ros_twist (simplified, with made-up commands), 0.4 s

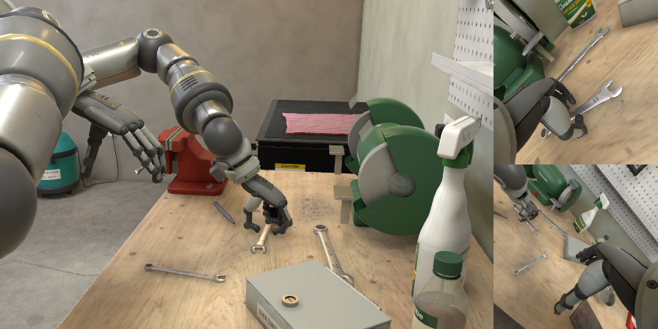R 477 -95 201, 0 0 -100, 100 0 0, 81, tips 13 -10 103, 18 89 104, 3 90 105, -11 90 102, -24 88 86. L 680 133 2, -7 -2 -100, -99 12 7, 12, tips 14 -22 90, 14 -57 92, 5 -36 61, -8 -34 54, -18 -33 49. Camera 652 -742 419, -1 95 -30, 100 1 1

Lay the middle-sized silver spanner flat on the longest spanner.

right_twist: {linear: {x: 0.000, y: 0.000, z: 0.000}, angular: {x: 0.00, y: 0.00, z: 0.00}}
right_gripper: {position: 0.081}
right_thumb: {thumb_x: 0.000, thumb_y: 0.000, thumb_z: 0.000}
right_index: {index_x: 0.000, index_y: 0.000, index_z: 0.000}
right_middle: {middle_x: 0.000, middle_y: 0.000, middle_z: 0.000}
right_ring: {ring_x: 0.000, ring_y: 0.000, ring_z: 0.000}
right_little: {little_x: 0.000, little_y: 0.000, little_z: 0.000}
left_twist: {linear: {x: -0.013, y: 0.015, z: 0.067}, angular: {x: 0.00, y: 0.00, z: 0.00}}
left_gripper: {position: 0.012}
left_thumb: {thumb_x: 0.000, thumb_y: 0.000, thumb_z: 0.000}
left_index: {index_x: 0.000, index_y: 0.000, index_z: 0.000}
left_middle: {middle_x: 0.000, middle_y: 0.000, middle_z: 0.000}
left_ring: {ring_x: 0.000, ring_y: 0.001, ring_z: 0.003}
left_little: {little_x: 0.000, little_y: 0.000, little_z: 0.000}
